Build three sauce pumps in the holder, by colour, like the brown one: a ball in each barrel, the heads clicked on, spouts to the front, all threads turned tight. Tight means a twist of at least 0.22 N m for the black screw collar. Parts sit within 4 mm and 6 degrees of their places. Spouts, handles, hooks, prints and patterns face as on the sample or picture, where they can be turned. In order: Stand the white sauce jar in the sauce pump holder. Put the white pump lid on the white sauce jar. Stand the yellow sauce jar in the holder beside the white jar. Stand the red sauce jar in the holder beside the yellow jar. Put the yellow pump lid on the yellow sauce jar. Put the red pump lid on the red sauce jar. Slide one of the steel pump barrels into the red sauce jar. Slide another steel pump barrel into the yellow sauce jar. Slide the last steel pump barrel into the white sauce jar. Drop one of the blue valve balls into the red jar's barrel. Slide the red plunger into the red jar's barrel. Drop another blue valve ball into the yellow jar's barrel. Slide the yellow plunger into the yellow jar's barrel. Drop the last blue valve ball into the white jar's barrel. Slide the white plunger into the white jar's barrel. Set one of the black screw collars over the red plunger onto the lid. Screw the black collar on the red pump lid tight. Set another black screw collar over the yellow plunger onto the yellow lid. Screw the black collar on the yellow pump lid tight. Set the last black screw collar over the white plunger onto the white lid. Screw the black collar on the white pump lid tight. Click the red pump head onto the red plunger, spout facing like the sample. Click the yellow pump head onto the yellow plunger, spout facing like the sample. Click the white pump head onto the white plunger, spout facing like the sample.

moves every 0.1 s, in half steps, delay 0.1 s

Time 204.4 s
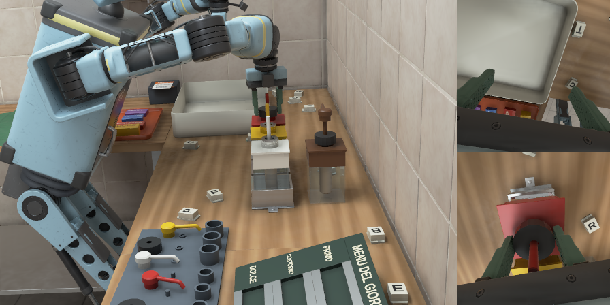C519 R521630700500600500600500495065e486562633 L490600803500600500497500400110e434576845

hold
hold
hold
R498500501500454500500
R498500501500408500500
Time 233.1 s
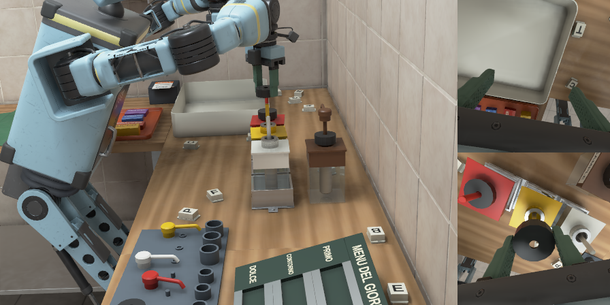C519 R520609671500600500558500418054e479562605 L490600803500600500497500400110e434575845

R500526500
R502524499
R500524500
R500524500
R499524498
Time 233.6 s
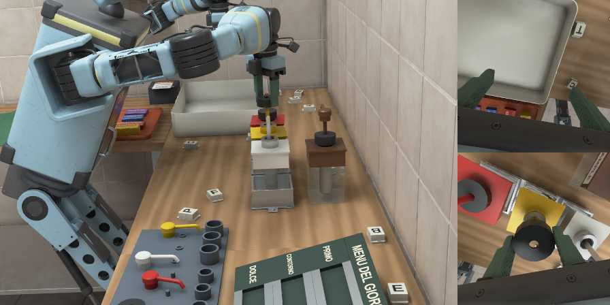C519 R520616671500600500558500418054e479566605 L490600803500600500497500400110e434575845

R499526498
R500538500
R500548500
R500542500
R502530499
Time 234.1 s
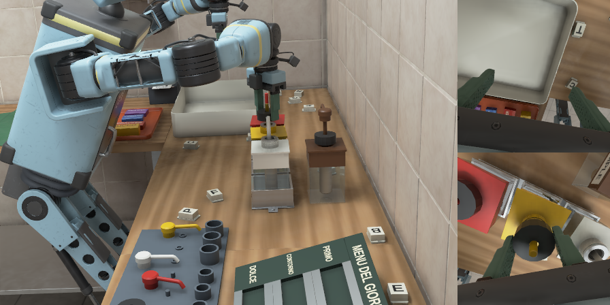C519 R520626671500600500558500418054e480571604 L490600803500600500497500400110e434575845

R500524500
R500520500
R500510500
hold
hold
R500504500500544500505e501496502
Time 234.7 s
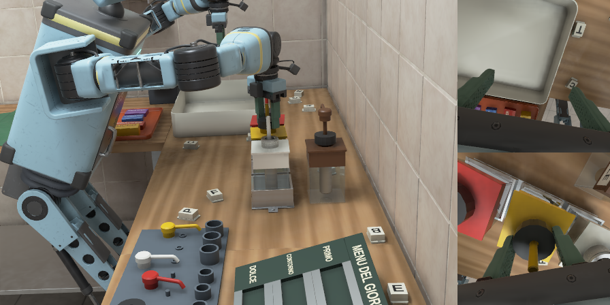C519 R520629671500600500558500418054e480573604 L490600803500600500497500400110e434575845

R500506500500586500500
R500504500500602500500
R500504500500606500500e498490499
R500504500502606499500
R500504500502604499500
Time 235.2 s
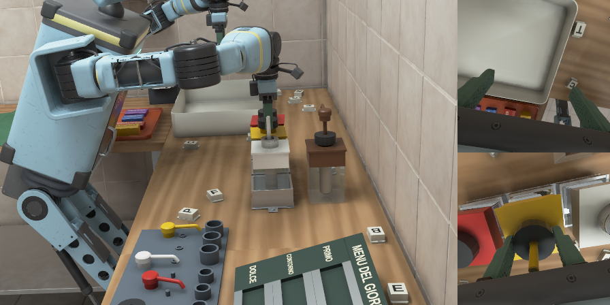C519 R520630671500600500480500402054e480571604 L490600803500600500497500400110e434575845

R500504500502604499500
R501504502502604499500
R501504502502604499500e498488499
R501504502502604499500
R501504502500604500500
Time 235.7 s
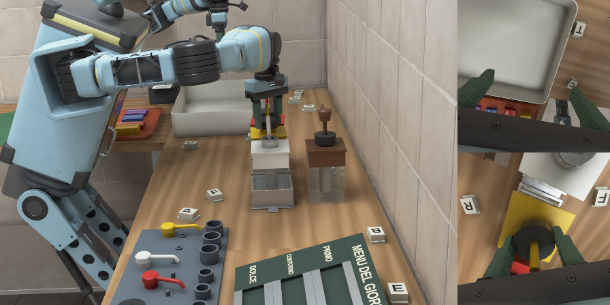C519 R520630670500600500408500461054e480569604 L490600803500600500497500400110e434575845

R501504502502606499500
R501504502501604498500
R501504502500604500500
R501502502500604500500e499488502
R501502502499604498500
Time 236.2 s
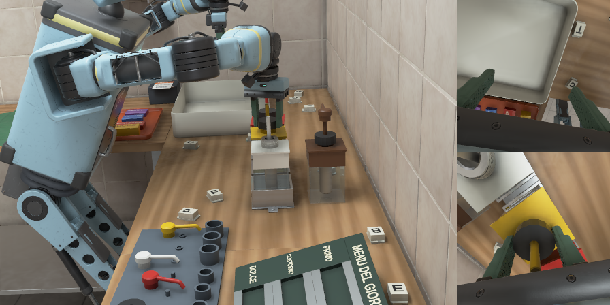C519 R520630670500600500417499555054e480567604 L490600803500600500497500400110e434575845

R502502501500604500500
R502502501500604500500
R502502501500606500500e499488502
R502502501500604500500
R502502501500602500500
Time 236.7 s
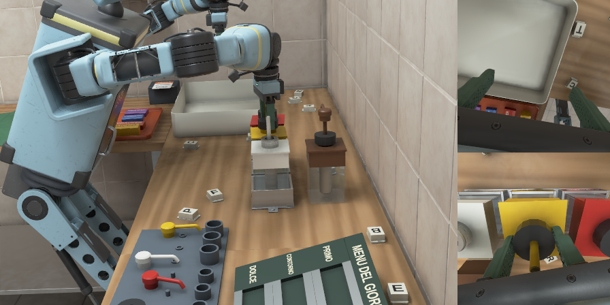C519 R520630671500600500500500600054e479564605 L490600803500600500497500400110e434575845

R502502501500604500500
R502502501500604500500e499486504
R502502501500602500500
R501502502500604500500
R501500502500604500500
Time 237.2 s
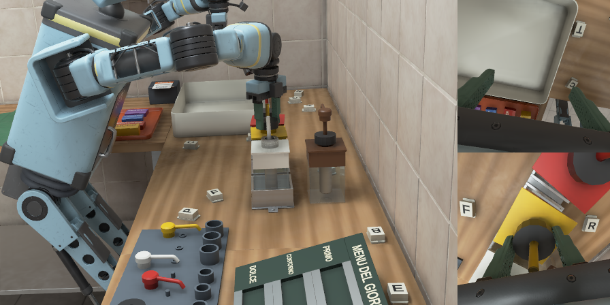C519 R520630671500600500583500555054e479562606 L490600803500600500497500400110e434576845

R502500501500604500500
R502500501502596499511e497484503
R501500502502558499500
R500500500500522500500
hold
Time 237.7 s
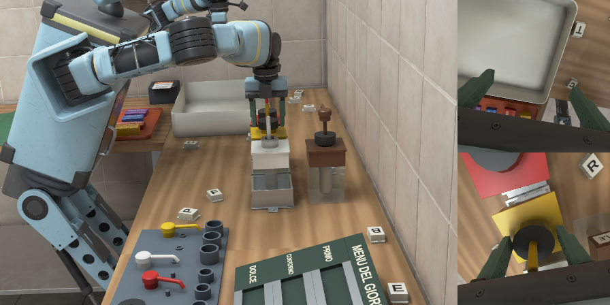C519 R520630671500600500599500483065e479559607 L490600803500600500497500400110e434575845

hold
hold
R500500500
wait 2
R500500500500454500500
R500500500500408500500
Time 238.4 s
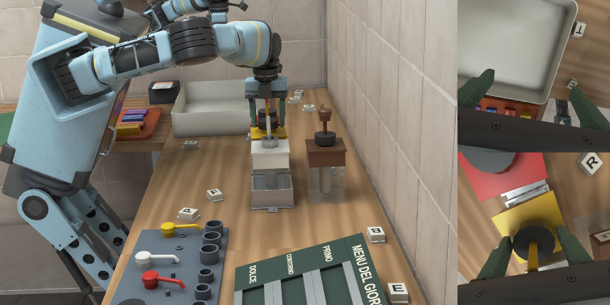C519 R520630671500600500600500496065e479560607 L490600803500600500497500400110e434575845

R499498498500394500500
R499498498500392500500
R500500500498392499500e502506501
R500500500499392498500
R500498500500392500500
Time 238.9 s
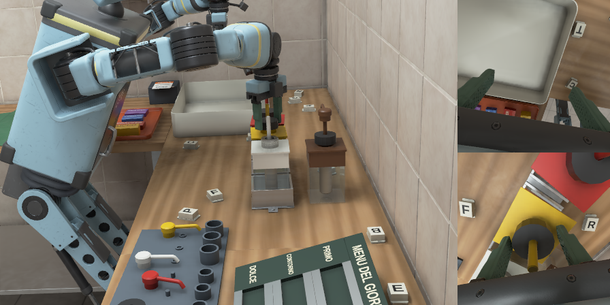C519 R520630671500600500555500583065e479563606 L490600803500600500497500400110e434575845

R499498498500392500500
R499500498500392500500
R500500500500392500500e502506501
R500500500498394501500
R500500500500392500500
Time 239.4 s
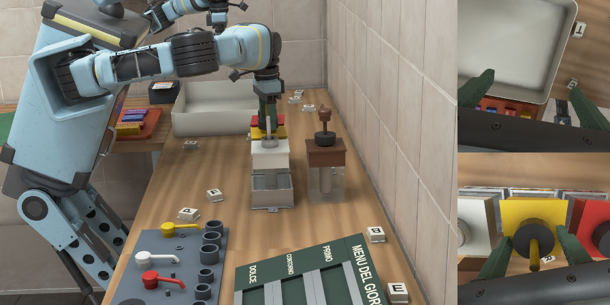C519 R520630671500600500457500591065e480566605 L490600803500600500497500400110e434576845

R500500500500394500500
R500502500500394500500e499504498
R500500500500392500500
R500500500500392500500
R500502500500394500500
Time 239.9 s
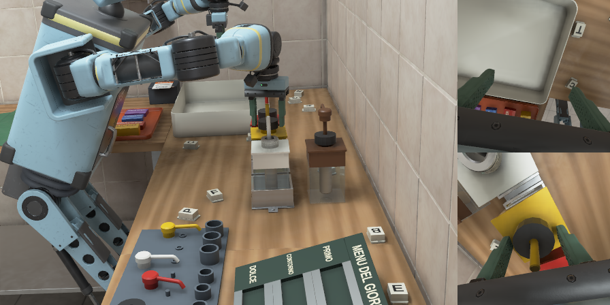C519 R520630671500600500401500511065e480568604 L490600803500600500497500400110e434575845

R500500500500392500500
R500500500500390500500e499504498
R500500500500392500500
R500500500500392500500
R500502500500394500500
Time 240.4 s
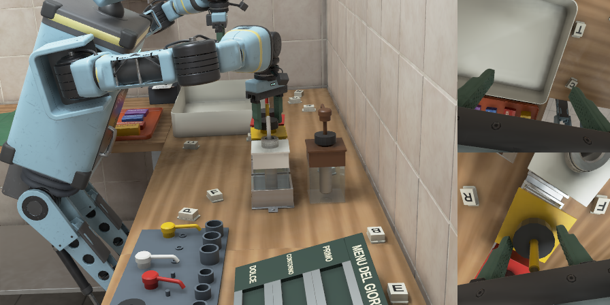C519 R520630671500600500439500421065e480571604 L490600803500600500497500400110e434575845

R500500500500392500500e500502500
R500500500500400500486
R500500500500438500500
hold
R500500500500496500494
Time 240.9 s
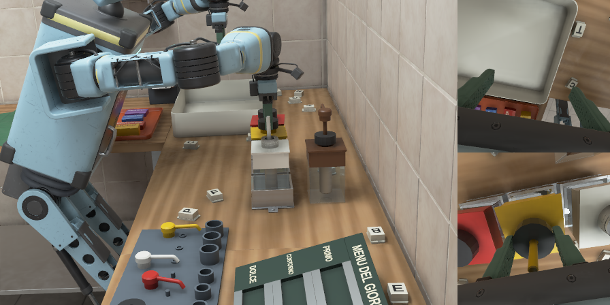C519 R520630671500600500503500400054e480572604 L490600803500600500497500400110e434575845

hold
hold
R500500500500508500500
R500500500500546500500
R500500500500588500500
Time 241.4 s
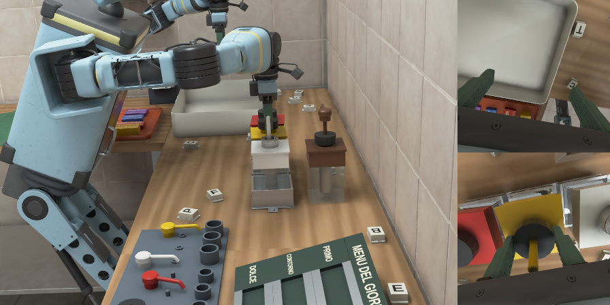C519 R520630671500600500489500401054e480572604 L490600803500600500497500400110e434575845

R500500500500604500500e501490504
R500500500500606500500
R500500500500608500500
R500500500500608500500
R500500500500608500500e498488501
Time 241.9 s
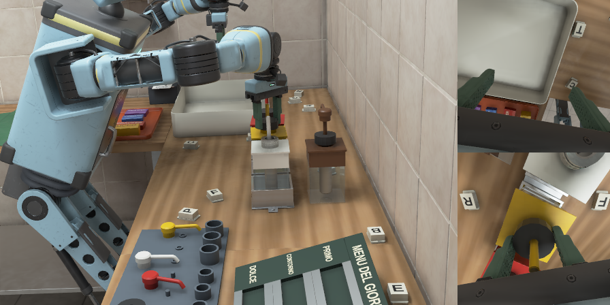C519 R520630671500600500410500456054e480570604 L490600803500600500497500400110e434575845

R500500500500608500500
R500500500500606500500
R500500500500608500500
R500500500500608500500
R500500500500608500500e499486502
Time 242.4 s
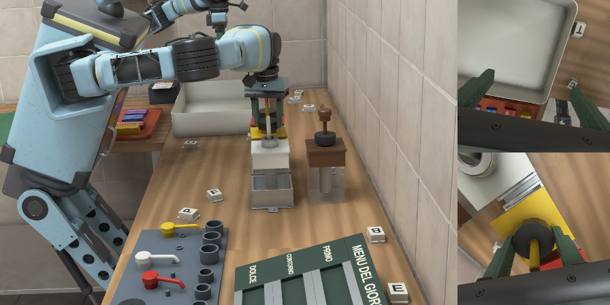C519 R520630671500600500416500554054e480568604 L490600803500600500497500400110e434575845

R500500500500608500500
R500500500500608500500
R500500500500608500500
R501500502500608500500
R501500502502608499500e499488502
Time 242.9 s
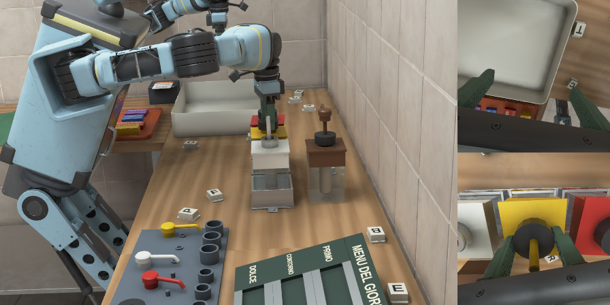C519 R520630671500600500503500600054e480566605 L490600803500600500497500400110e434575845

R500500500502608499500
R501500502500608500500
R501500502500608500500e499486504
R501500502502608499500
R501500502502606499500
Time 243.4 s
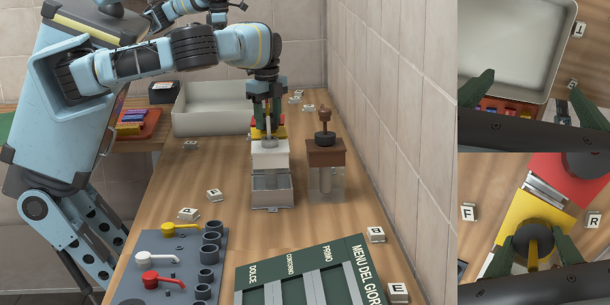C519 R520630671500600500587500549054e479562606 L490600803500600500497500400110e434576845

R501500502500608500500
R501500502499600498511e497484505
R501500502501562498500
R500500500500522500500
hold
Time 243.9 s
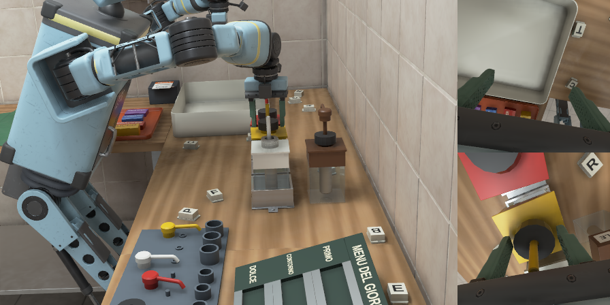C519 R520630671500600500598500482065e479559607 L490600803500600500497500400110e434575845

hold
hold
R500500500500454500500
R500500500500408500500
R500500500500394500500
R500500500500394500500e501510498
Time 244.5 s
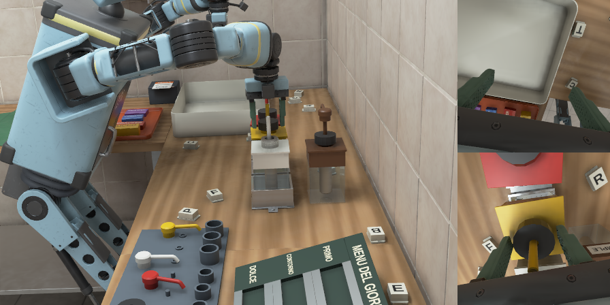C519 R520630671500600500596500526065e479562606 L490600803500600500497500400110e434575845

R499500498500392500500
R500500500500392500500
R500502500500394500500
R500500500500392500500e499504496
R500500500500392500500
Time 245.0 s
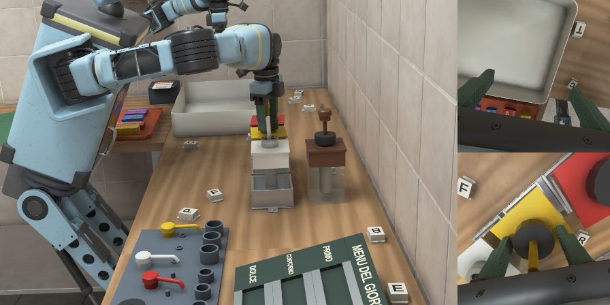C519 R520630671500600500528500596065e479565605 L490600803500600500497500400110e434575845

R500500500500392500500
R500500500500394500500
R500500500500392500500
R500500500500392500500e499506496
R500502500500390500500
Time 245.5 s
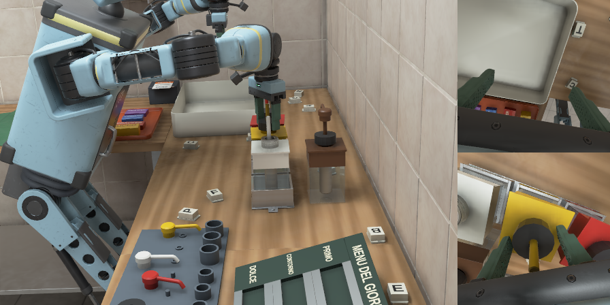C519 R520630671500600500432500574065e480567605 L490600803500600500497500400110e434575845

R500500500500392500500
R500500500500394500500
R500500500500394500500e499502498
R500502500500394500500
R500500500500392500500
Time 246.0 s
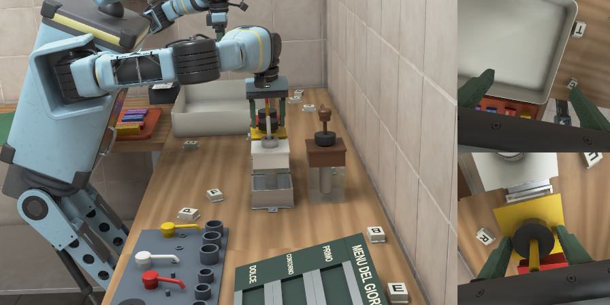C519 R520630671500600500402500481065e480569604 L490600803500600500497500400110e434575845

R500500500500390500500
R500500500500392500500
R500500500500392500500e500502500
R500500500500392500500
R500500500500400500500
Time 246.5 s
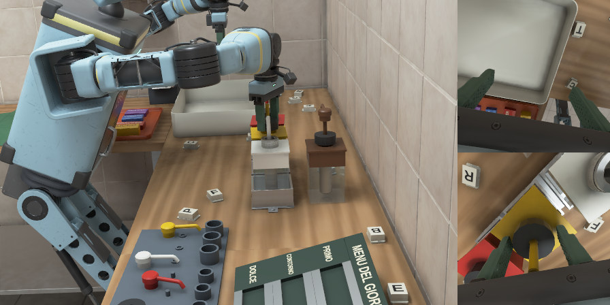C519 R520630671500600500466500406065e480571604 L490600803500600500497500400110e434575845

R500502500500440500500
R500500500500478500500
hold
R500500500500500500486
hold
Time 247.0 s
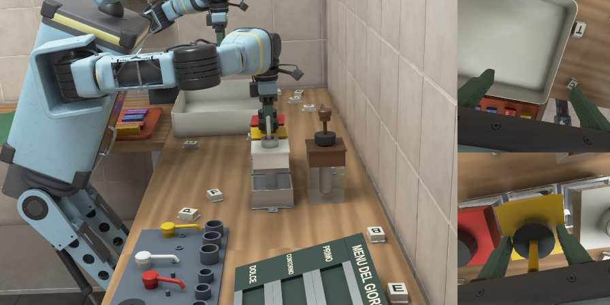C519 R520630671500600500504500400065e480572604 L490600803500600500497500400110e434575845

hold
R500500500500500500494
R500500500500508500500
R500500500500546500500
R500500500500586500500e501490504
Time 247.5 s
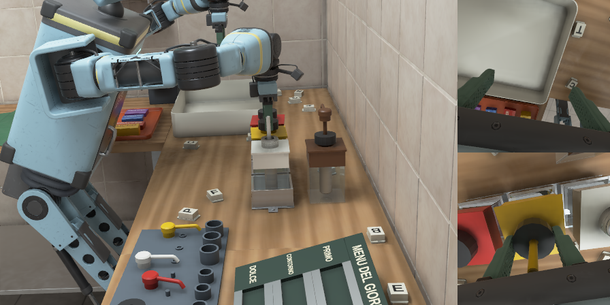C519 R520630671500600500497500400054e480572604 L490600803500600500497500400110e434575845

R500500500500604500500
R500500500500606500500
R500500500500608500500
R500500500500608500500e501492504
R500500500500608500500
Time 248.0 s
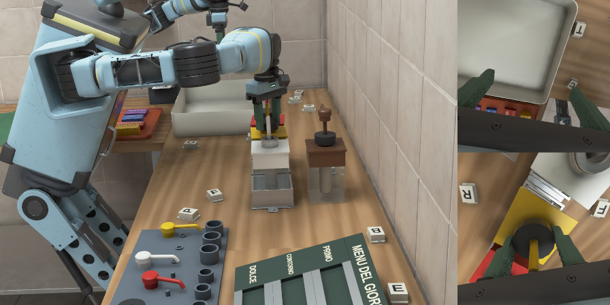C519 R520631671500600500415500447054e480570604 L490600803500600500497500400110e434575845

R500500500500608500500
R500500500500608500500e498488501
R500500500500608500500
R500500500500610500500
R500500500500608500500
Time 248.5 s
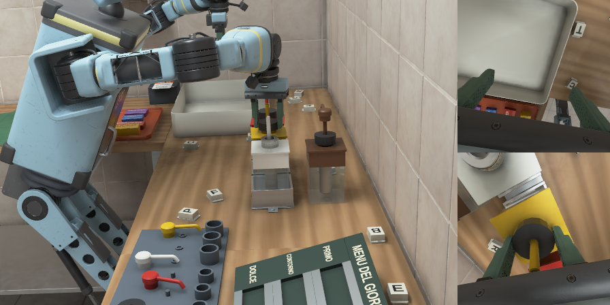C519 R520631671500600500411500545054e480568605 L490600803500600500497500400110e434575845

R498500501502608499500e498488501
R498500501502608499500
R500500500500608500500
R500500500500608500500
R500498500502608499500
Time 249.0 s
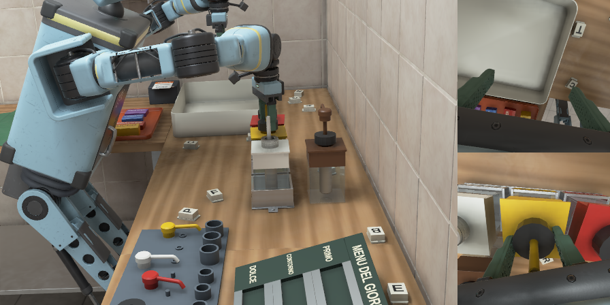C519 R520631671500600500493500600054e480566605 L490600803500600500497500400110e434575845

R500498500502608499500e499484504
R501498502500608500500
R501498502500606500500
R501498502502608499500
R501498502501608498500
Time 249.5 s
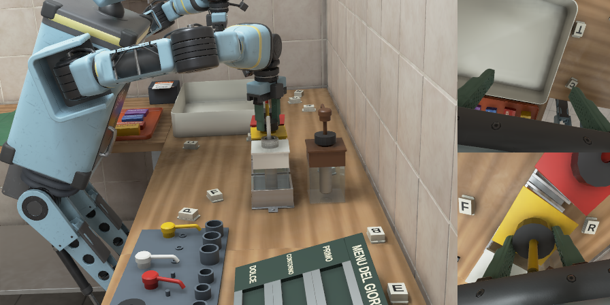C519 R520631671499600500581501558054e479563606 L490600803500600500497500400110e434575845

R501498502501608498500e499484502
R501498502502600499511
R501498502502564499500
hold
hold
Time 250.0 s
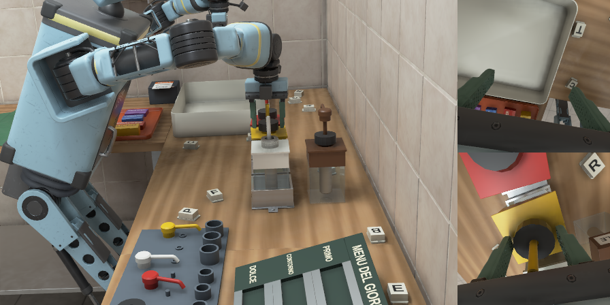C519 R520631671500600501598500483065e479560606 L490600803500600500497500400110e434575845

hold
hold
hold
R500500500498454501500
R500502500498410501500
R500502500500394500500e501508498
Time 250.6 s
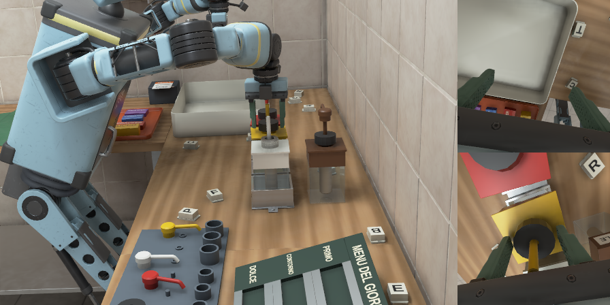C519 R520631671500600500600500507065e479562606 L490600803500600500497500400110e434575845

R499500498500394500500
R500498500500392500500
R500500500500392500500
R500502500500392500500
R500500500500392500500e499506496
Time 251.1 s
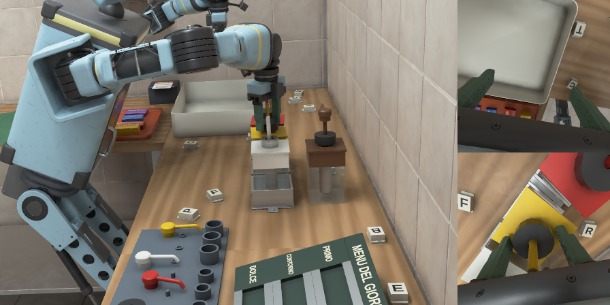C519 R520631671500600500547500589065e480565605 L490600803500600500497500400110e434575845

R500500500499394498500
R500500500500392500500
R499504498500392500500
R502500499500394500500
R500500500500392500500e502506501
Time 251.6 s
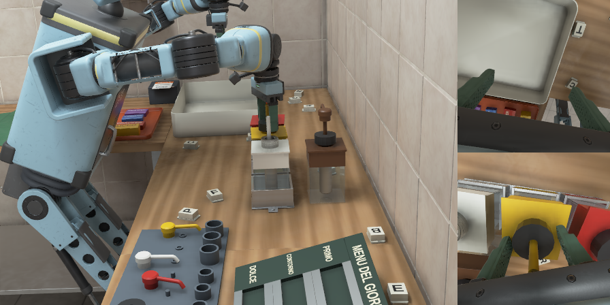C519 R520631671500600500449500586065e480568605 L490600803500600500497500400110e434575845

R500500500500392500500
R498500501500394500500
R500498500500394500500
R500500500500390500500e499504498
R500500500500392500500
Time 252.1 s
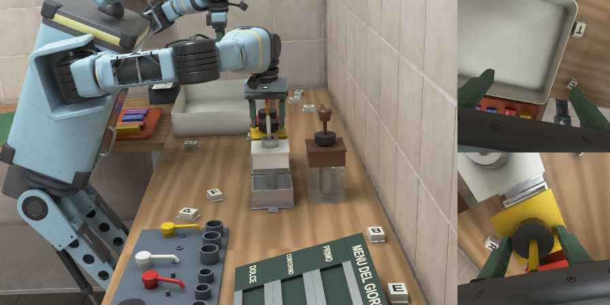C519 R520631671500600500400500501065e480570604 L490600803500600500497500400110e434575845

R500500500500394500500
R500502500500394500500
R500500500500392500500e500502500
R500500500500392500500
R500500500500392500500
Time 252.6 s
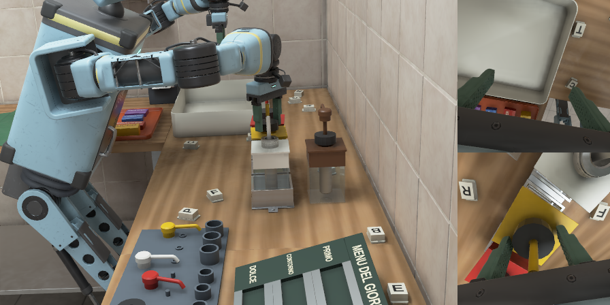C519 R520631671500600500447500415065e480571604 L490600803500600500497500400110e434575845

R500502500498392501500
R500500500500392500500
R500500500500400500500e500500500
R500500500500436500500
hold
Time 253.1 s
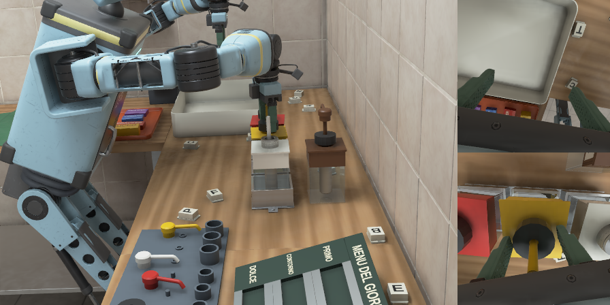C519 R520631671500600500539500408065e480573604 L490600803500600500497500400110e434575845

hold
R500500500500500500485
hold
hold
R500500500500500500493
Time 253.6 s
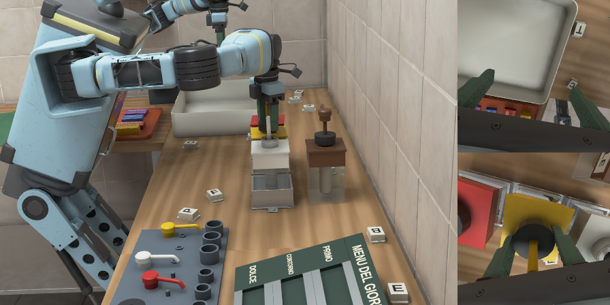C519 R520631671500600500543500410054e480573604 L490600803500600500497500400110e434575845

R500500500500508500500
R500500500500544500500
R500500500500584500500
R500500500500602500500
R500500500500604500500e501492502
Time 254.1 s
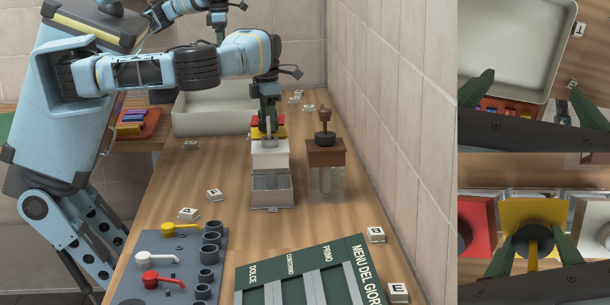C519 R520631671500600500502500400054e480573604 L490600803500600500497500400110e434575845

R500500500500606500500
R500500500500604500500
R500500500500604500500
R500500500500606500500e498486501
R500500500500606500500
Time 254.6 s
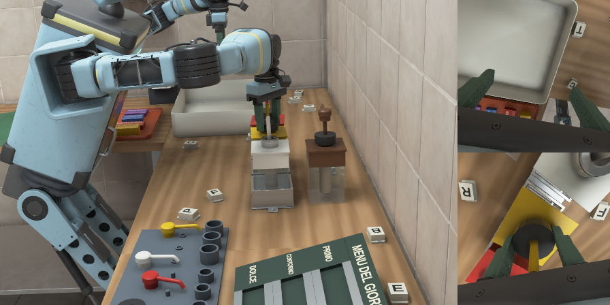C519 R520631671500600500417500444054e480570604 L490600803500600500497500400110e434575845

R500500500500606500500
R500500500500606500500
R500500500500606500500
R500500500500604500500
R500500500500604500500e498488501
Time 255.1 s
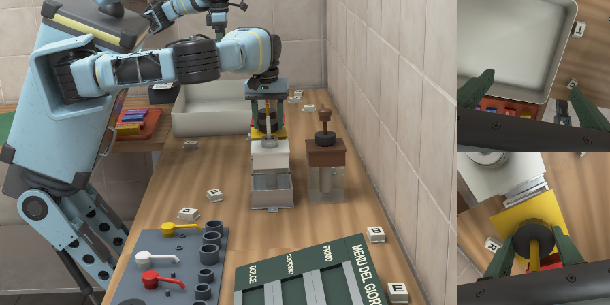C519 R520631671500600500408500540054e480569604 L490600803500600500497500400110e434575845

R500500500500604500500
R500500500500606500500
R500500500500604500500
R500500500502604499500e499486502
R500500500502604499500
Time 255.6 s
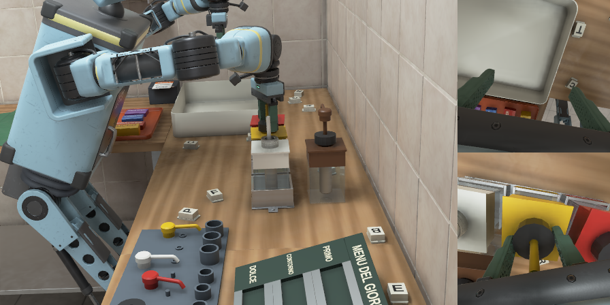C519 R520631671500600500484500599054e480566605 L490600803500600500497500400110e434575845

R501500502500602500500
R499500502500594500500
R498498501502584499500
R500498500502578499500
R501498502502578499504e499488502
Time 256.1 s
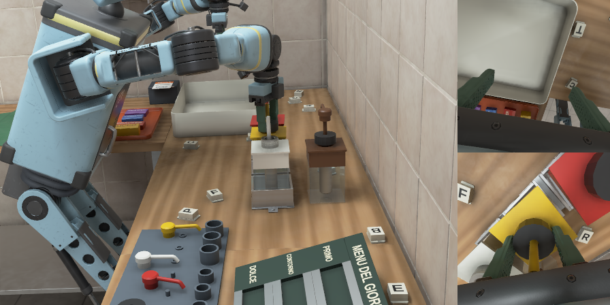C519 R520632670500600500565500576054e479564605 L490600802500600500497500400110e434575845

R502498501500582500500
R502498501500576500500
R500500500502548499500
R500500500
hold
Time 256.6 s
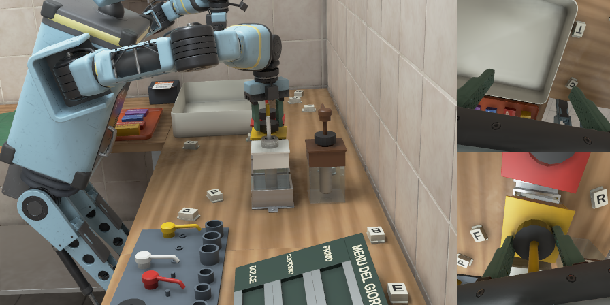C519 R520631671500600500595500531054e479563606 L490600803500600500497500400110e434575845

hold
hold
hold
R500500500500504500512
hold
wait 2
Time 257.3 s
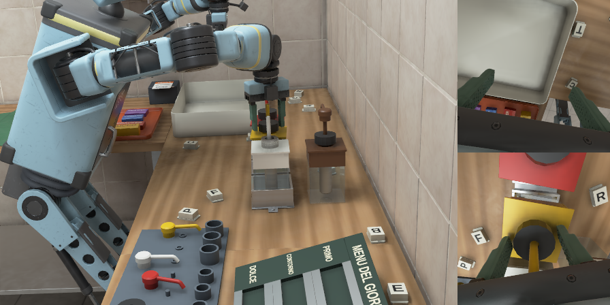C519 R520631671500600500595500530066e479563606 L490600803500600500497500400110e434575845

R500490500
R500474500
R500450500
R500426500
R496410493500492500500
